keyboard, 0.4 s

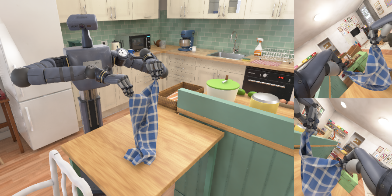R -85 356 890, 56 81 -18, 74 -59 -32, 0, tips 15 51 123, 25 46 124, 2 52 127, -12 47 122, -27 49 109. L 35 325 1034, 17 80 -57, -28 60 75, 0, tips 9 -51 121, 20 -41 122, 4 -56 128, -13 -47 121, -28 -49 109. Base. Camera 679, -1 40 92, 100 2 0

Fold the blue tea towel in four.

R> a30 r53 s32 k1 q4 l1 L> a38 r43 s1 k2 q3
